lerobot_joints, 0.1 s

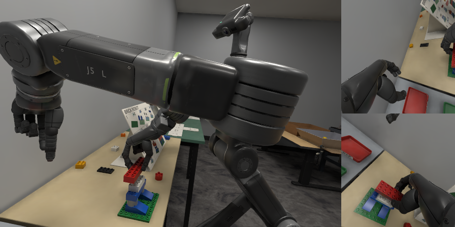R joints 81 -16 -96 87 48 -105 118, 374 170 127, -1 -1 -100, 95 -30 0, 25, tips 16 26 124, 24 66 126, 8 66 125, -10 43 56, -22 42 51. L joints 85 54 -74 73 108 -71 -44, 558 310 232, 0 0 -100, -51 86 0, 49, tips 15 -14 124, 24 -78 125, 6 -79 125, -10 -40 66, -22 -39 59. Torso joints 305. Base. Camera 362 688 390, -15 -98 -16, -99 13 10
{"right_j1.pos": 81.5, "right_j2.pos": -16.3, "right_j3.pos": -96.3, "right_j4.pos": 86.8, "right_j5.pos": 48.4, "right_j6.pos": -105.1, "right_j7.pos": 118.2, "right_grip.pos": 26, "right_thumb_x.pos": 16.2, "right_thumb_y.pos": 26.2, "right_thumb_z.pos": 124.3, "right_index_x.pos": 23.9, "right_index_y.pos": 66.3, "right_index_z.pos": 125.6, "right_middle_x.pos": 7.7, "right_middle_y.pos": 66.3, "right_middle_z.pos": 125.2, "right_ring_x.pos": -10.1, "right_ring_y.pos": 43.3, "right_ring_z.pos": 55.9, "right_little_x.pos": -22.1, "right_little_y.pos": 41.5, "right_little_z.pos": 50.5, "left_j1.pos": 84.9, "left_j2.pos": 54.2, "left_j3.pos": -73.9, "left_j4.pos": 73.5, "left_j5.pos": 107.6, "left_j6.pos": -71.1, "left_j7.pos": -43.5, "left_grip.pos": 51, "left_thumb_x.pos": 14.8, "left_thumb_y.pos": -14.4, "left_thumb_z.pos": 124.1, "left_index_x.pos": 23.7, "left_index_y.pos": -78.2, "left_index_z.pos": 125.4, "left_middle_x.pos": 6.1, "left_middle_y.pos": -78.7, "left_middle_z.pos": 125.3, "left_ring_x.pos": -9.9, "left_ring_y.pos": -39.9, "left_ring_z.pos": 65.7, "left_little_x.pos": -21.5, "left_little_y.pos": -39.4, "left_little_z.pos": 59.2, "t1.pos": 305.0, "forward.pos": 0.0, "left.pos": 0.0, "turn_left.pos": 0.0}

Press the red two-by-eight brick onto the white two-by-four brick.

{"right_j1.pos": 80.3, "right_j2.pos": -18.5, "right_j3.pos": -97.1, "right_j4.pos": 83.5, "right_j5.pos": 47.6, "right_j6.pos": -105.0, "right_j7.pos": 119.2, "right_grip.pos": 11, "right_thumb_x.pos": 19.6, "right_thumb_y.pos": 64.2, "right_thumb_z.pos": 108.3, "right_index_x.pos": 21.0, "right_index_y.pos": 46.3, "right_index_z.pos": 118.6, "right_middle_x.pos": 5.5, "right_middle_y.pos": 47.9, "right_middle_z.pos": 117.2, "right_ring_x.pos": -10.4, "right_ring_y.pos": 42.6, "right_ring_z.pos": 56.1, "right_little_x.pos": -21.6, "right_little_y.pos": 41.5, "right_little_z.pos": 50.9, "left_j1.pos": 84.9, "left_j2.pos": 54.2, "left_j3.pos": -73.9, "left_j4.pos": 73.4, "left_j5.pos": 107.6, "left_j6.pos": -71.1, "left_j7.pos": -43.5, "left_grip.pos": 51, "left_thumb_x.pos": 14.8, "left_thumb_y.pos": -13.8, "left_thumb_z.pos": 124.1, "left_index_x.pos": 23.6, "left_index_y.pos": -78.2, "left_index_z.pos": 125.2, "left_middle_x.pos": 6.1, "left_middle_y.pos": -78.9, "left_middle_z.pos": 125.4, "left_ring_x.pos": -10.0, "left_ring_y.pos": -40.3, "left_ring_z.pos": 65.0, "left_little_x.pos": -20.9, "left_little_y.pos": -39.4, "left_little_z.pos": 58.8, "t1.pos": 305.0, "forward.pos": 0.1, "left.pos": 0.2, "turn_left.pos": 0.0}
